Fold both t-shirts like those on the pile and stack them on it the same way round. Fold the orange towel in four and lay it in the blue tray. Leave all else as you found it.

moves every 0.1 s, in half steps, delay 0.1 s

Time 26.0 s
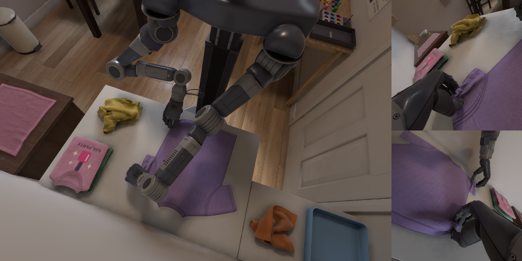C566 R490707353500600498464498407018t516534622i521566624m504568624r488566622l472568610e425667400 L456707287498600501582502442018t516466623i521434624m504434625r488436622l473434609e523650327

R500502500t500502500m500498500r500498500 Lt500496499i500504500r500502500
Rt500502500i500497500l500498500 L506500500t500496499i500504500m500503500r500502500l500502500
R501502499t500503500i500497499m500498500r500498500 L507502499t500496499i500504500m500503500r500503500l500503500
Ri500497499m500498500r500498500l500498500 L507502499
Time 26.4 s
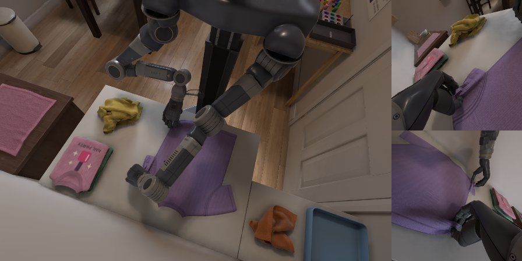C566 R490707352500600498464498407013t516537622i521564624m504566624r488564622l472565610e425667400 L457707286498600501582502442010t517462622i521438624m504437625r488438622l472437609e523650327

Rt500502500i500497500m500498500r500498500l500498500 L507500499t499497499i500503499m500502499r500503500l500502500
R500502500t500502500m500498500r500498500 L507502499i500503499m500502499l500502500
Ri500497500l500498500 L507502499t500497500m500502500r500502500
R500502500t500502500i500497500m500498500r500498500l500498500 L507500499t500498500
